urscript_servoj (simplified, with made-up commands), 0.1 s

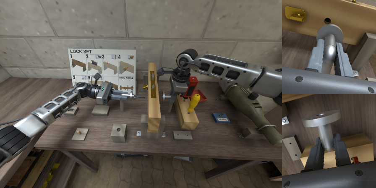R joints 80 33 -85 85 -96 85 -37, 499 -138 954, 0 7 -100, 100 -1 0, 18. L joints 41 36 -46 69 -47 70 -92, 495 95 965, -1 -99 -16, -100 1 0, 18. Torso joints 465. Base. Head 2 44. Camera 122 3 1342, 72 2 -69, 3 -100 0
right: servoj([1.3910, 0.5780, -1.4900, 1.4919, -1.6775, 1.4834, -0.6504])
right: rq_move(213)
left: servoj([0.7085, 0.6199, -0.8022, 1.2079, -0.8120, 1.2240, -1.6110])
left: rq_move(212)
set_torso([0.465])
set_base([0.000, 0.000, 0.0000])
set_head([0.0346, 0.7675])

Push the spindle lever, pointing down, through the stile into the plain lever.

right: servoj([1.3912, 0.5787, -1.4897, 1.4934, -1.6771, 1.4835, -0.6498])
right: rq_move(255)
left: servoj([0.6957, 0.5526, -0.7702, 1.0932, -0.7589, 1.2843, -1.7017])
left: rq_move(254)
set_base([0.000, 0.000, -0.0005])
